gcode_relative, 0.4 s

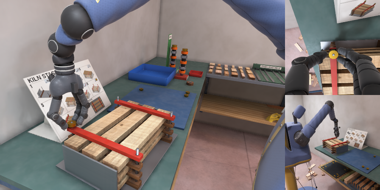R 740 300 1013, 0 0 -100, 5 -100 0, 31, tips 0 -27 176, 15 26 178, -15 26 178. Base. Camera 193 617 1372, 55 -74 -39, -79 -61 5

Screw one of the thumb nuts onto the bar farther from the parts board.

G91 G1 X-1.5 Y-0.6 Z0.3 A0.1 B0.1 C36.1 S30.6
